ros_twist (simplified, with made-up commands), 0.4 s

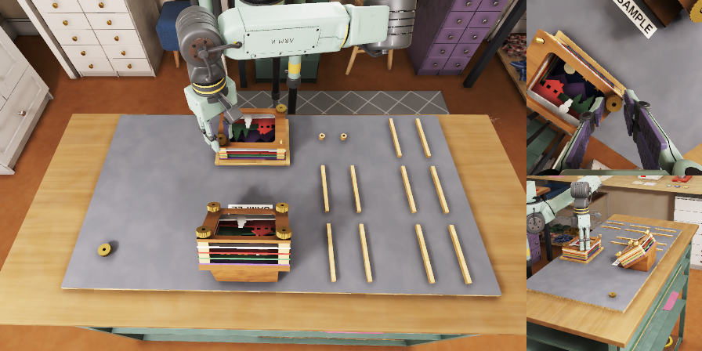R 536 -168 958, 0 0 -100, 46 -89 0, 32. Base. Camera 997 -160 1508, -52 10 -85, 22 98 -2

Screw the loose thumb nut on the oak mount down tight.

twist: {linear: {x: 0.000, y: -0.001, z: 0.001}, angular: {x: 0.00, y: 0.00, z: 1.09}}
gripper: {position: 0.015}
cmd_vel: {linear: {x: 0.000, y: 0.000}, angular: {z: 0.000}}
